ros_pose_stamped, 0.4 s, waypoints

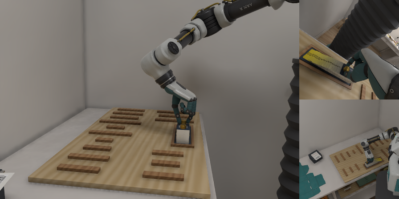R 203 -449 88, -1 1 -100, -56 83 2, 5, tips 13 32 125, 18 60 125, 6 44 71, -10 40 63, -21 40 57. Base. Camera 970 73 341, -73 -65 -20, -67 74 2
pose: {position: {x: 0.2030, y: -0.4490, z: 0.0876}, orientation: {x: 0.292, y: -0.957, z: -0.008, w: 0.001}}
gripper: {position: 0.0050}
thumb: {thumb_x: 0.0131, thumb_y: 0.0318, thumb_z: 0.1251}
index: {index_x: 0.0182, index_y: 0.0601, index_z: 0.1255}
middle: {middle_x: 0.0062, middle_y: 0.0436, middle_z: 0.0708}
ring: {ring_x: -0.0097, ring_y: 0.0403, ring_z: 0.0634}
little: {little_x: -0.0210, little_y: 0.0398, little_z: 0.0566}
base: {forward: 0.0000, left: 0.0000, turn_left: 0.000}

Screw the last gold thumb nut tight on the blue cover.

pose: {position: {x: 0.2027, y: -0.4492, z: 0.0877}, orientation: {x: 0.291, y: -0.957, z: -0.008, w: 0.002}}
gripper: {position: 0.0113}
thumb: {thumb_x: 0.0158, thumb_y: 0.0273, thumb_z: 0.1241}
index: {index_x: 0.0151, index_y: 0.0658, index_z: 0.1254}
middle: {middle_x: 0.0062, middle_y: 0.0435, middle_z: 0.0699}
ring: {ring_x: -0.0097, ring_y: 0.0404, ring_z: 0.0633}
little: {little_x: -0.0207, little_y: 0.0398, little_z: 0.0567}
